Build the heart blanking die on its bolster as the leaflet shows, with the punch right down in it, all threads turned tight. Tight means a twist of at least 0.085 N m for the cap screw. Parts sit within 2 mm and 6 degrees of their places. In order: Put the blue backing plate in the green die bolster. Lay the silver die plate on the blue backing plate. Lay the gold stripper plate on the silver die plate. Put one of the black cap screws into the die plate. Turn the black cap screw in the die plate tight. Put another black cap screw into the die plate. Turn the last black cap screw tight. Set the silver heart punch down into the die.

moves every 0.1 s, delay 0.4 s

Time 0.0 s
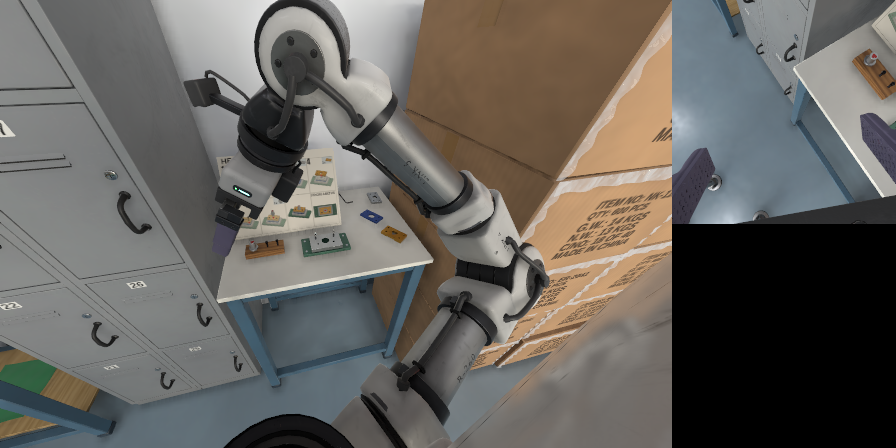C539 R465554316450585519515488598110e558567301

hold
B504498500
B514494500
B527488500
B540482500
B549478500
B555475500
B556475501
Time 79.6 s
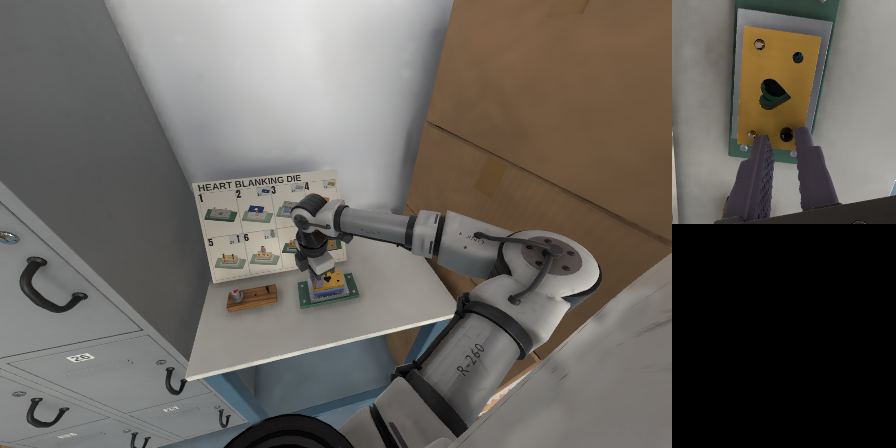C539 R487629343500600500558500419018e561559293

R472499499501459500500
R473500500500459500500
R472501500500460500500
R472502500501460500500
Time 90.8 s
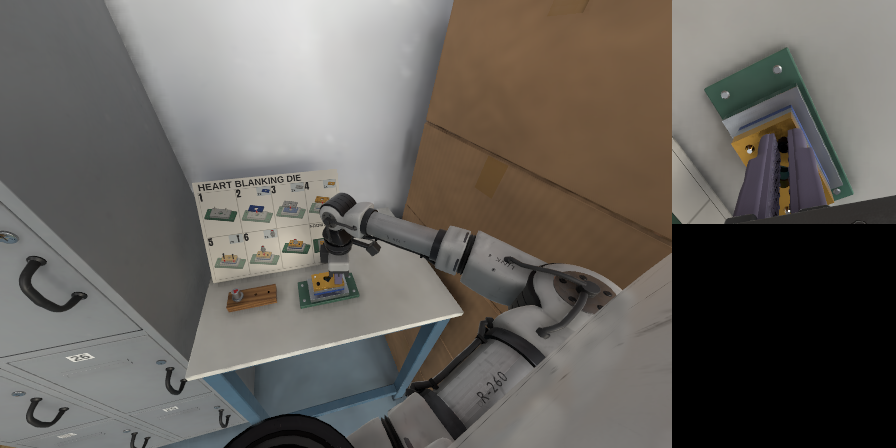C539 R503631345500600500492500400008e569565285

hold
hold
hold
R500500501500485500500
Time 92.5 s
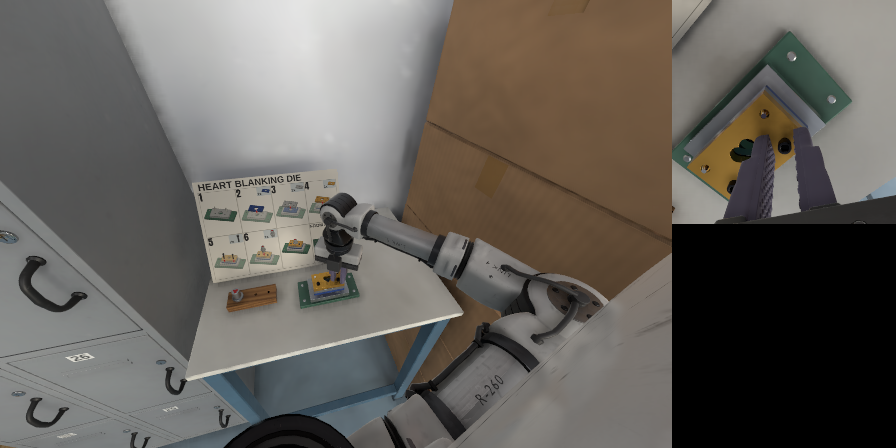C539 R503631345500600500598500479016e570571285

R500500500501442500500
R500500500501443500500
R500500500500443499500
R500500500500442499500
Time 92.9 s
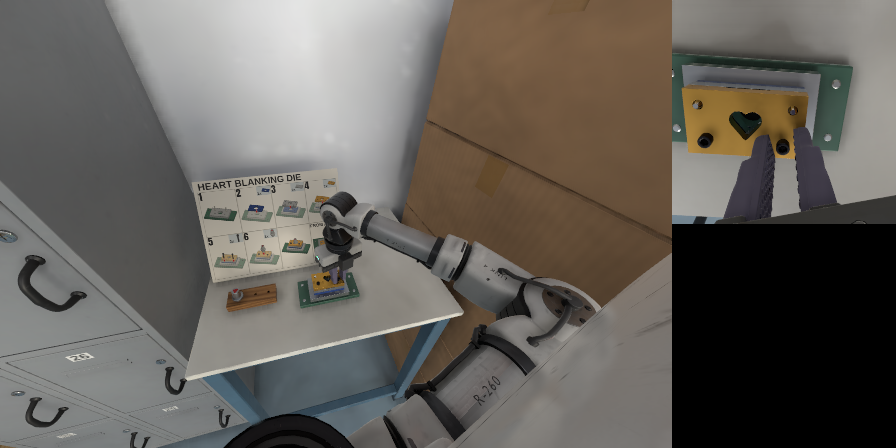C539 R503631346500600500581500558016e569574286

R500500500500442499500
R500500499500443500500
R500500500500443500500
R500500500500442499500
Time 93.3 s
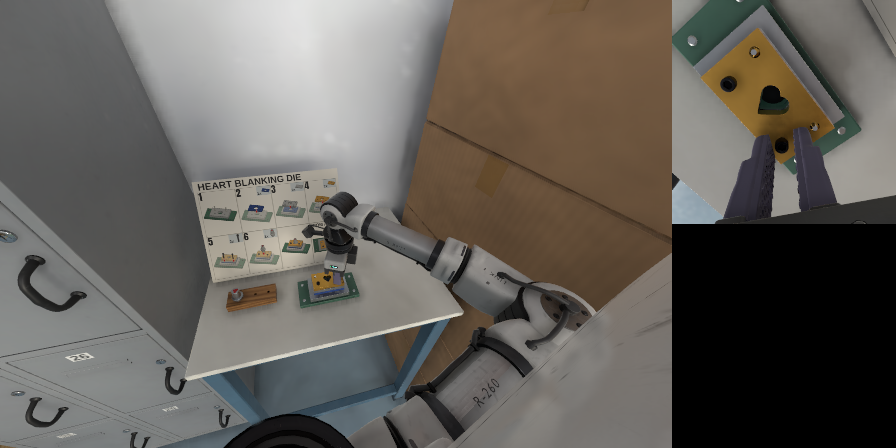C539 R503631346500600500511500599016e570577286

R500500500501442499500
R500500500500442500500e500509501
R500500500500443499500
R500501500500444499500
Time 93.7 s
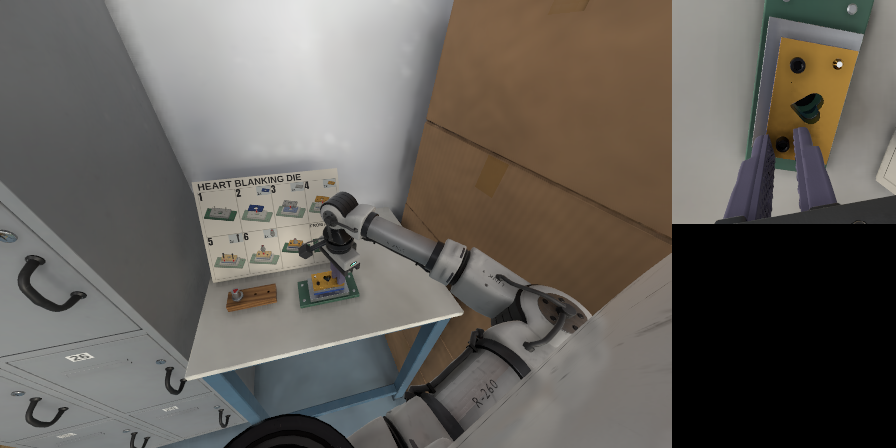C539 R503631346500600500434500575016e570579286

R500501500500451499500
R500500500500461500484
R500500500500477500500
R500500500500491500500
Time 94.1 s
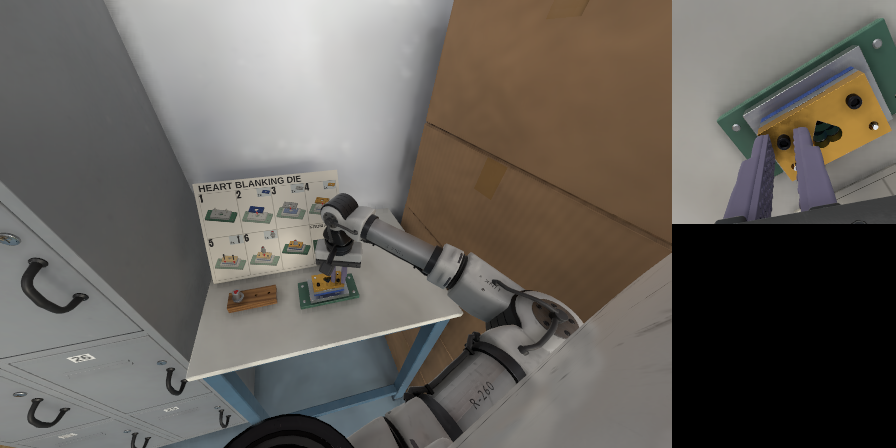C539 R503632346500600500400500500016e570583287

hold
hold
hold
hold
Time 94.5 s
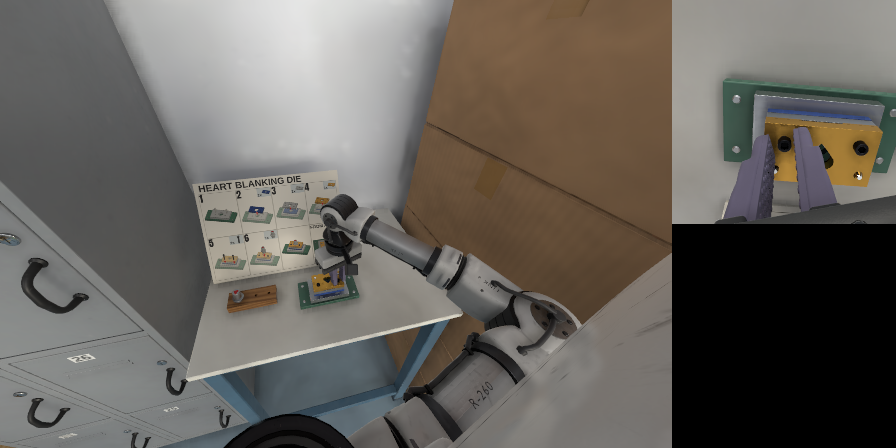C539 R503632346500600500415500447016e570583287

hold
R501500501501515500500
R501500501501532500500
R501500501500546500500
R500500501500553500500
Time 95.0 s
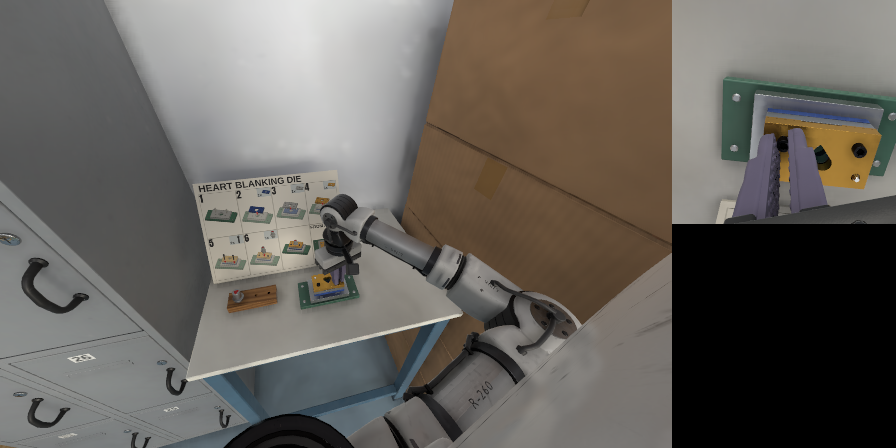C539 R503632345500600499416500445009e570583287

R500500500500557501500e500500500
R500500500500558501500
R500500500500558501500
R500500501500558501500
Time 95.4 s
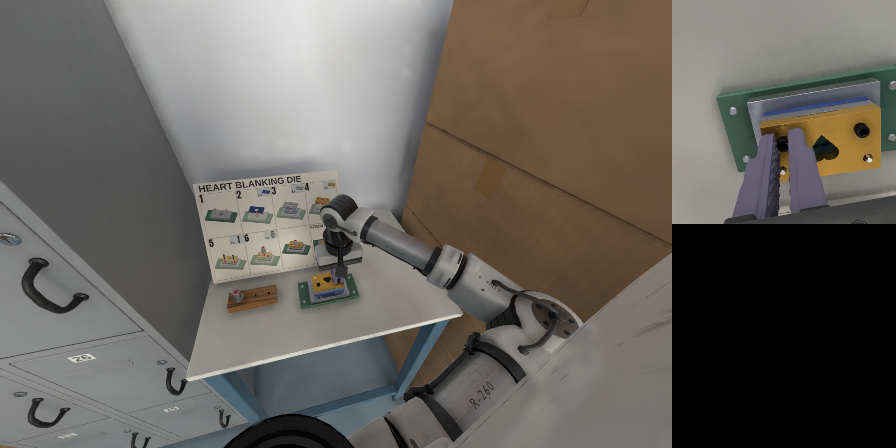C539 R503632346500600500402500481009e570582287

R500500501500558501500
R500500501500558501500
R499499501500558501500
R499499501500558501500
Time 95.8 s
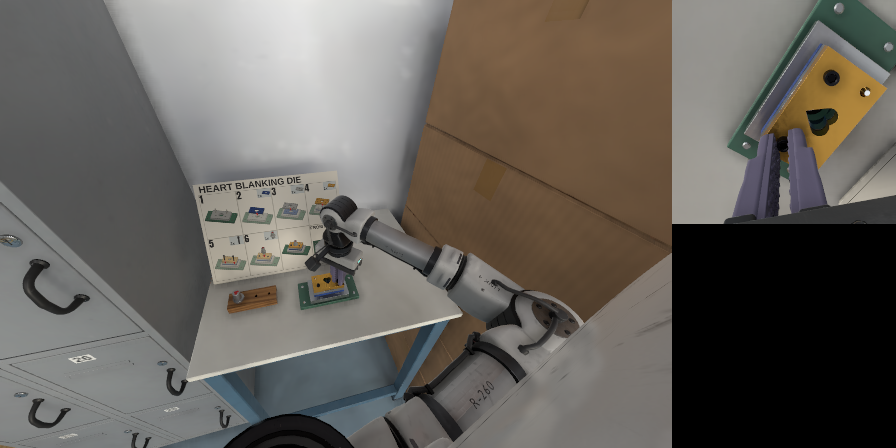C539 R503633345500600500420500560009e570582287

R499499501501557501500
R499499501501557501500
R499499502500558501500
R499499502500558501500
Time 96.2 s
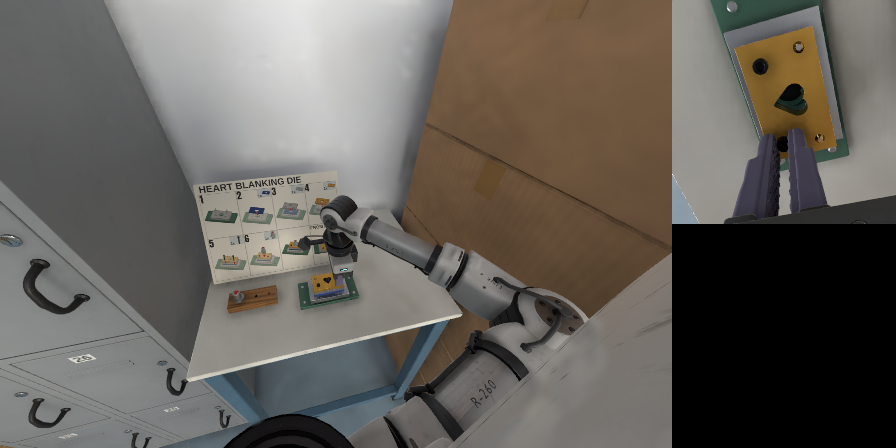C539 R503633345500600499492501600009e570580286

R499499502501558500500
R499499502501557500500
R500499502501557501500e499496499
R500499502501558501500
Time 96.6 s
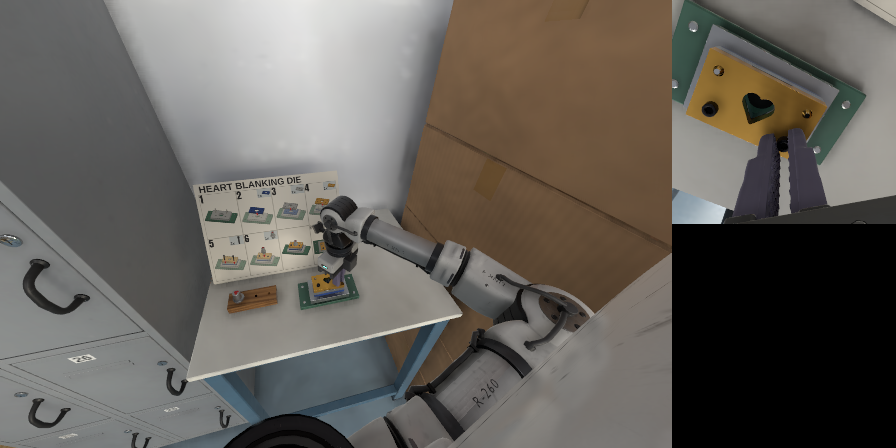C539 R503633345500600499568500573009e570577286

R500499502500558501500
R500499502500558501500
R500499502500558500500
R500499502500558500500e499492500
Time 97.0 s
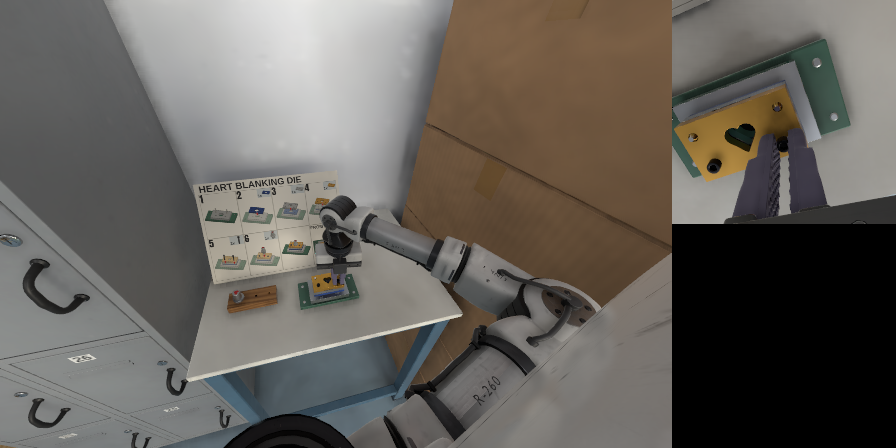C539 R503632345500600500600500498009e570574286

R500499502501557500500
R500499502501556500500
R500499502500550501500
R500499501500540501510
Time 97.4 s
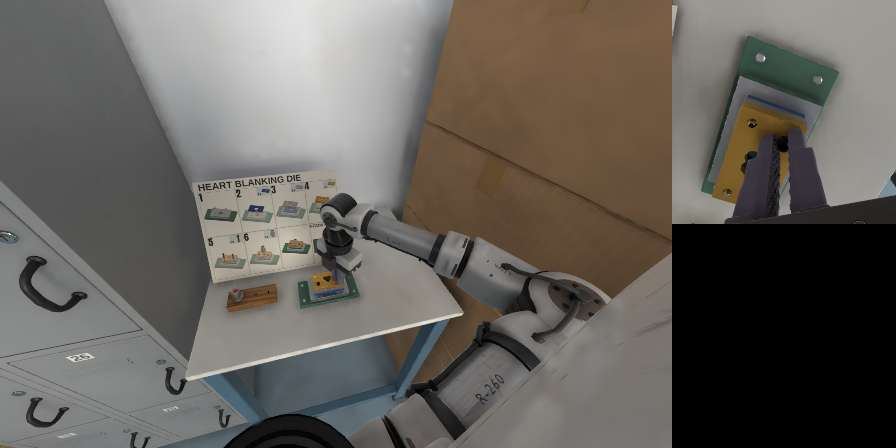C539 R503631345500600499565500424009e569569286

R500499501501523500507
hold
R500499501500501500500
hold
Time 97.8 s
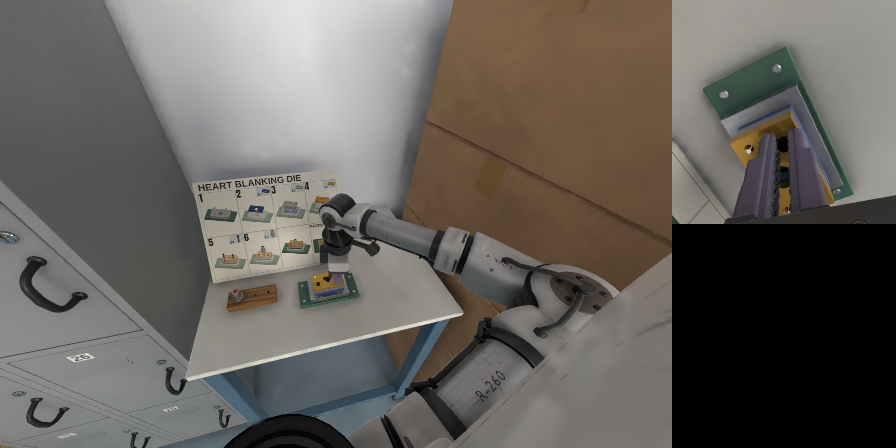C539 R503631345500600500492500400009e569566285

hold
hold
hold
hold
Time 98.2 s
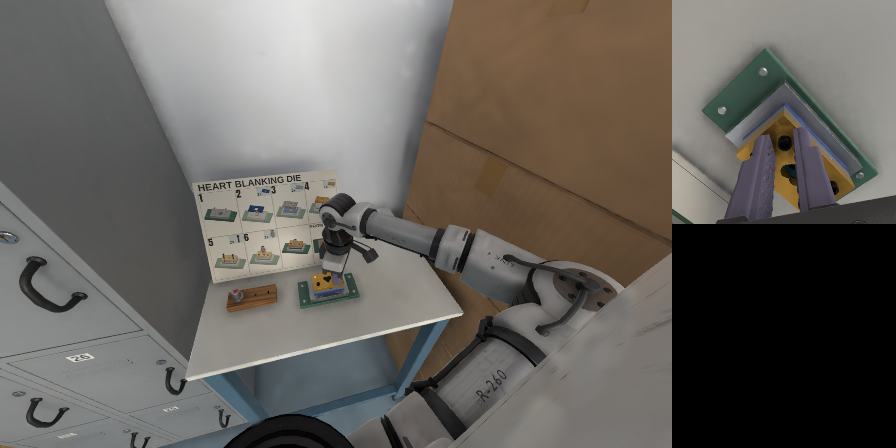C539 R503631346500600500471500404016e568564285

R500500500500485500500
R500500500501468500500e502510500
R501500500501455500500
R500500500500448499500
R500500500500444499500
R500500500500442499500
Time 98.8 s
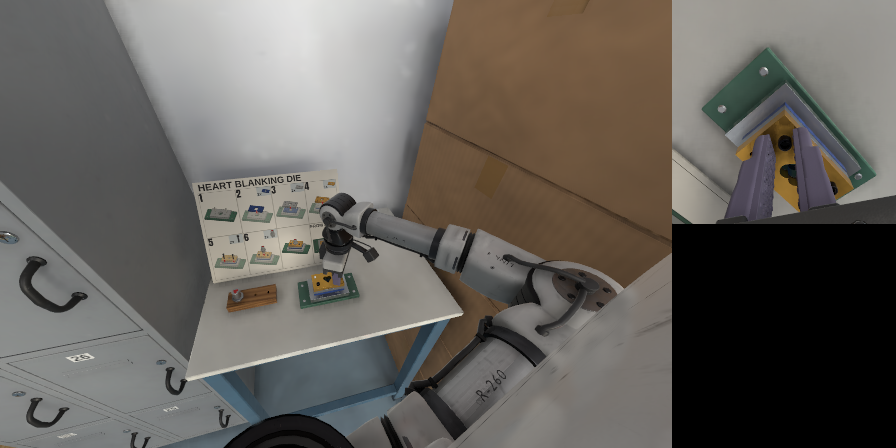C539 R503631346500600500479500402016e568565285

R500500500501442499500
R500500500501442499500e501512501
R500500500500442499500
R500501500500443500500
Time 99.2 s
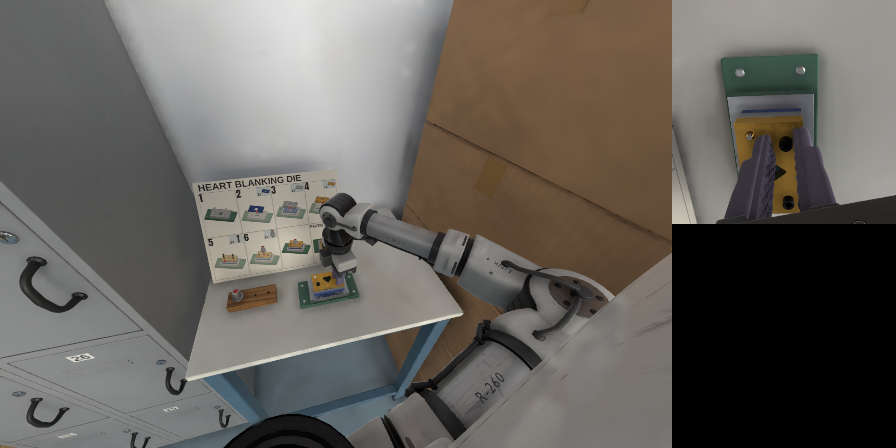C539 R503631346500600500549500413016e569569285

R500500500500443499500
R500500500500442499500
R500500500500442499500
R500500500500442500500
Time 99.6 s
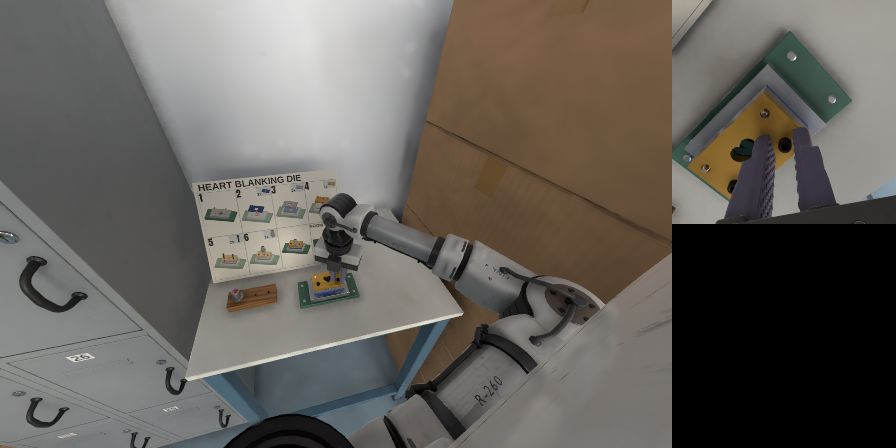C539 R503631346500600500598500479016e570573286

R500500500500442500500
R500500500500443499500
R500500500501443499500
R500500500501442500500e501508499
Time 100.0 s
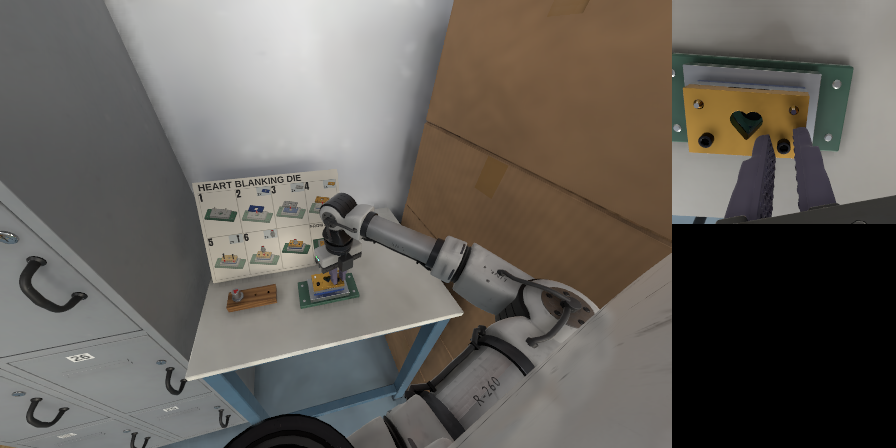C539 R503631346500600500581500558016e570575286

R501500500500442500500
R500500500500443499500
R500500500500443499500
R500500500500442499500
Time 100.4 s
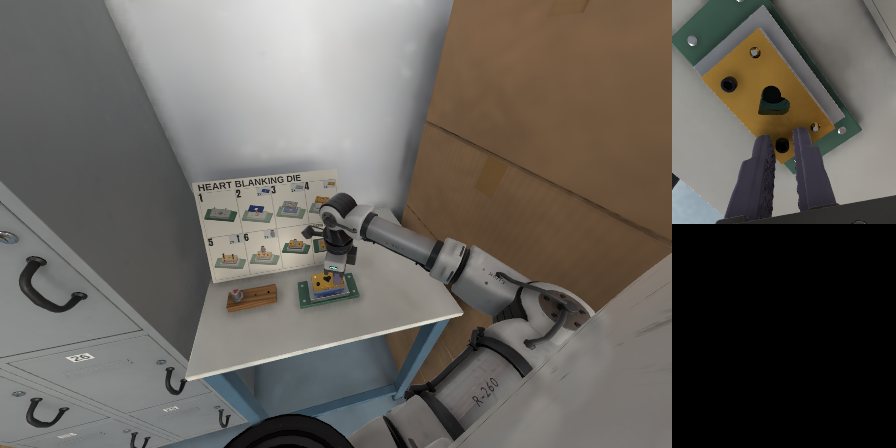C539 R503631346500600500511500599016e570577286

R500500500500442499500
R500500500501442499500e500508501
R500500500501442499500
R500500500500444499500
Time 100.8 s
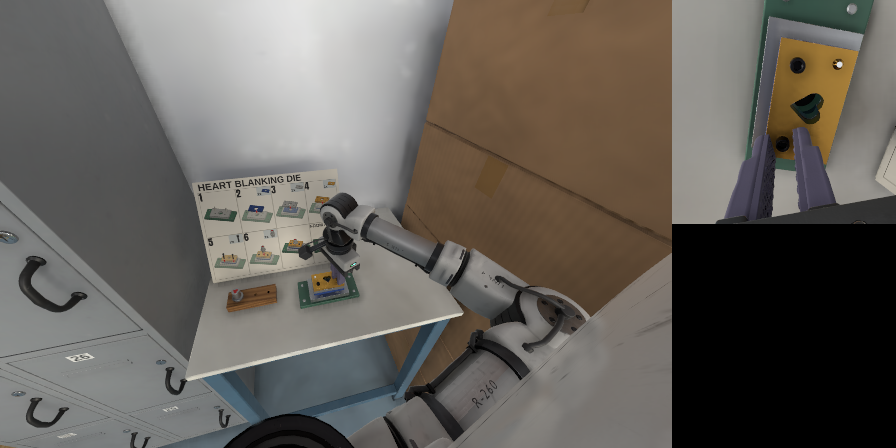C539 R503631346500600500434500575016e570579286

R500501500500451499500
R500500500500461500484
R500500500500477500500
hold
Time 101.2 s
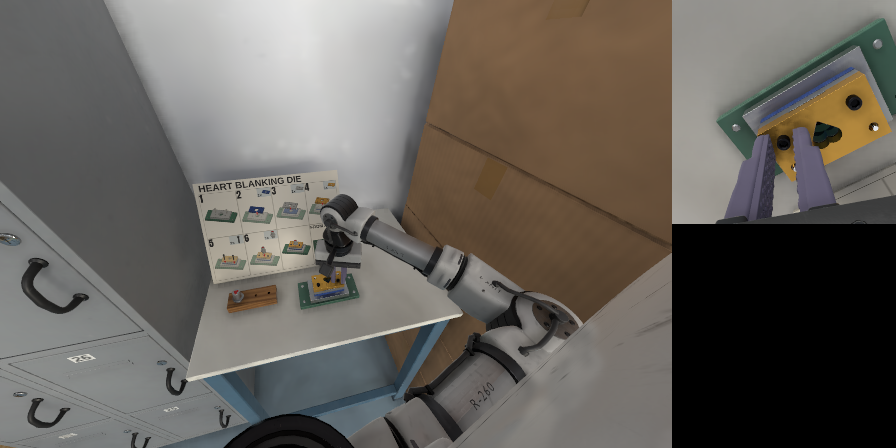C539 R503632346500600501400500500016e570583286

R500500500
hold
hold
hold
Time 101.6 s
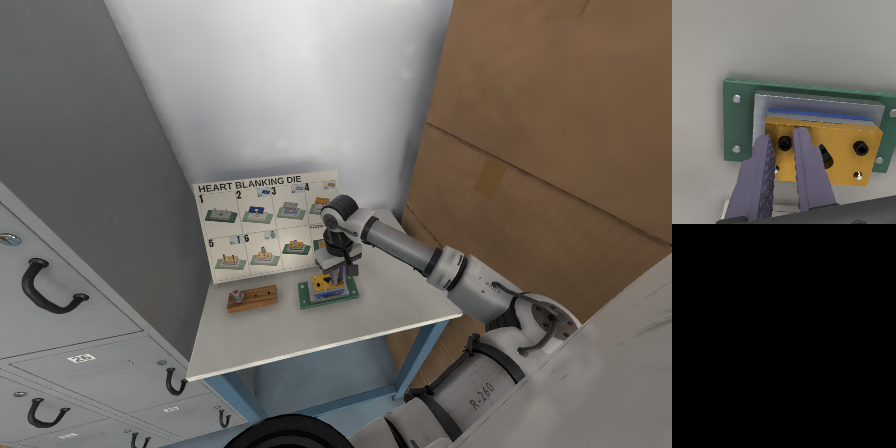C539 R503632346500600500416500446016e570583286

hold
R501500500500515500500
R501500500500531500500
R501500500500545500500
R501500500500553500500
R501500500500557501500
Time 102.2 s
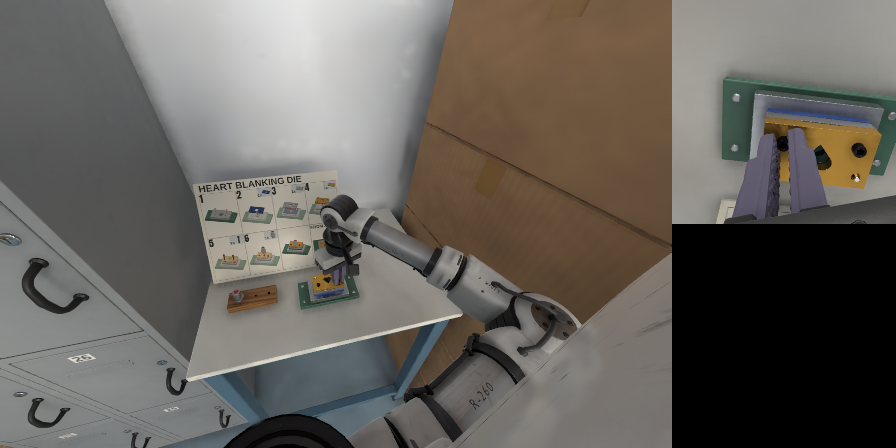C539 R503632345500600500416500446009e570583286

R501500500500559501500
R500500500499559501500e500498500
R500500500499558501500
R500500500500558501500
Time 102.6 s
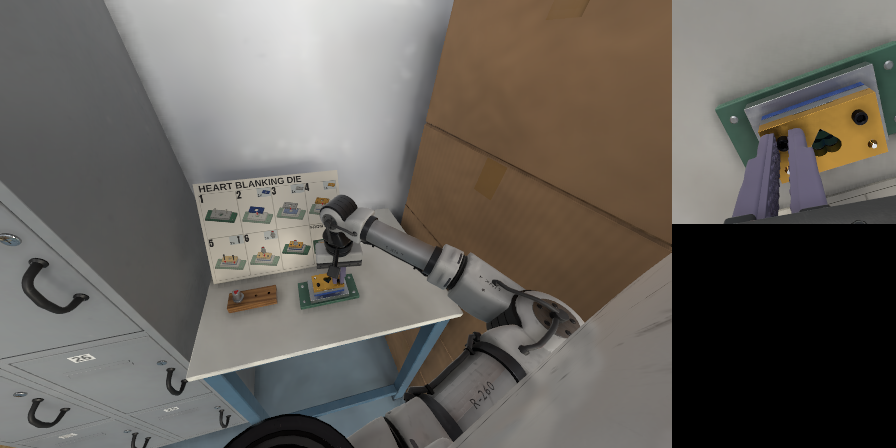C539 R503632345500600500400500501009e570582286

R500500501500558501500e500499500
R500500501500557501500
R500500501500557500500
R500500501500558500500
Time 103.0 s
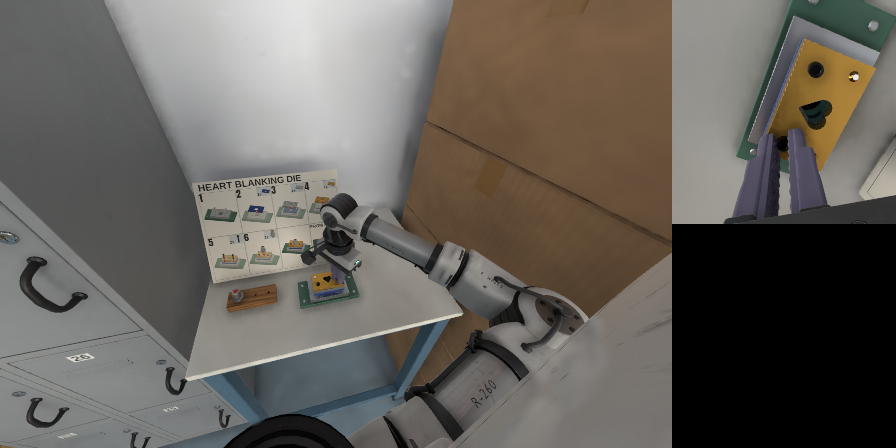C539 R503631345500600500434500575009e570579286

R500500501500558501500
R500500501501558501500
R500499502501557500500
R500499502500557500500
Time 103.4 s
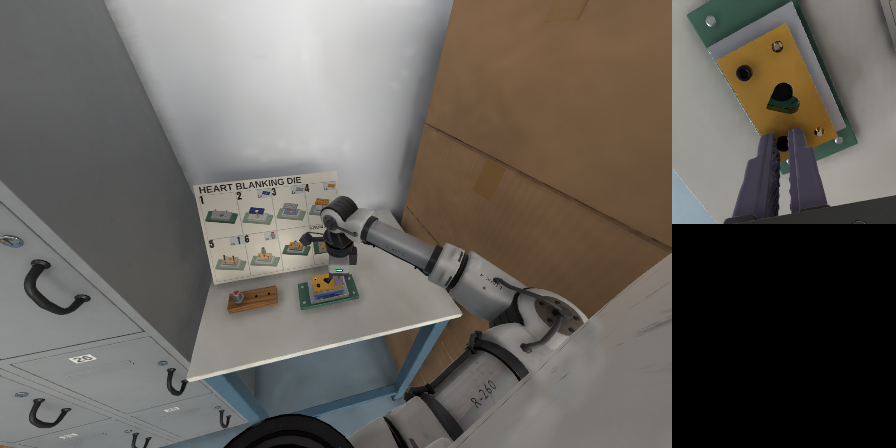C539 R503633345500600500512500599009e570580286

R500499502500558501500e500496499
R500499502501558501500
R500499502501558500500
R500499502500558500500e500494500
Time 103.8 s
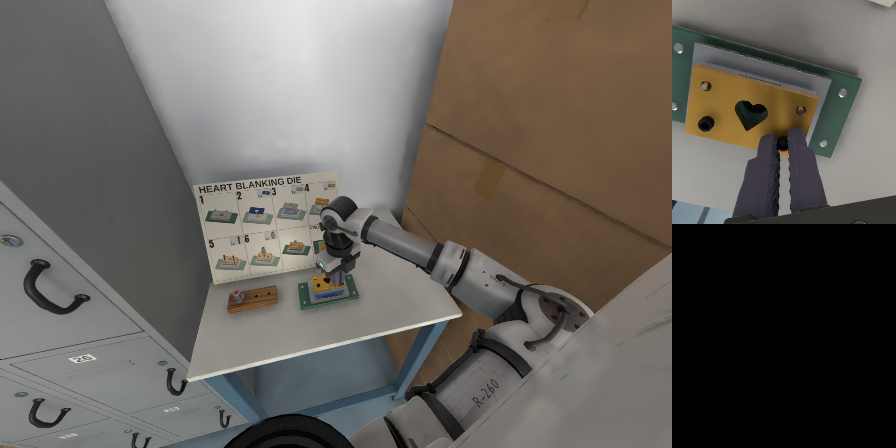C539 R503633345500600500582500558009e570577286

R500499502500557500500
R501499502501557500500
R501499502501558500500
R501499502500558500500
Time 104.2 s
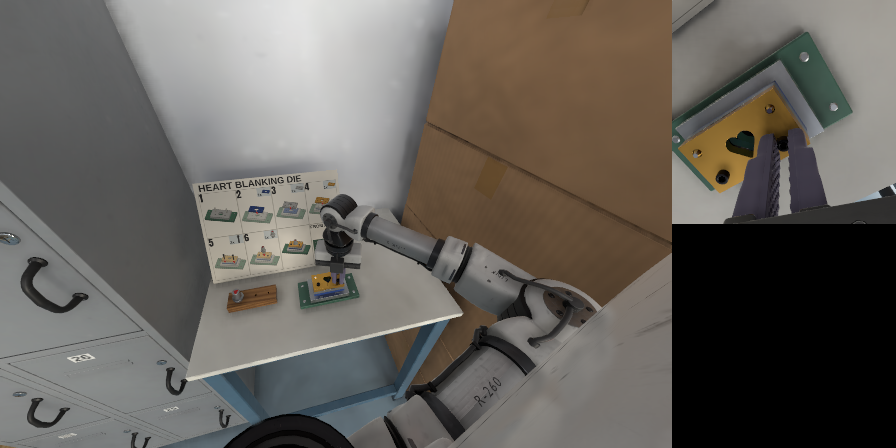C539 R503632345500600500597500478009e570574286

R501499502500556501500e499496500
R501499501500550500500
R501499501501540500510
R501499501501523500507
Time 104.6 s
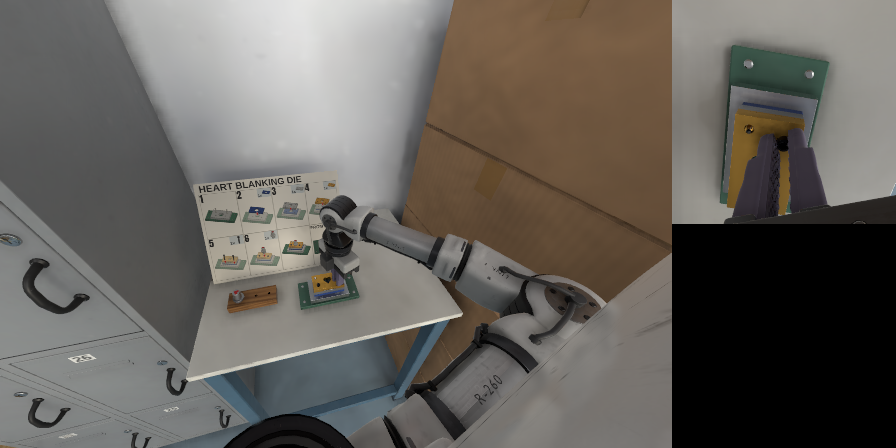C539 R503633345500600500549500413009e569571286

hold
hold
R501499501500500500500
R500500500
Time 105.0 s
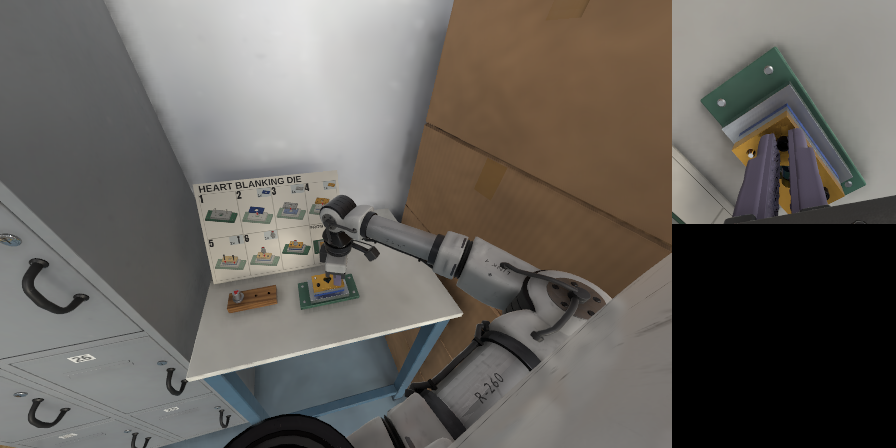C539 R503633345500600500480500402009e569569285

hold
hold
hold
R500500500500485500500
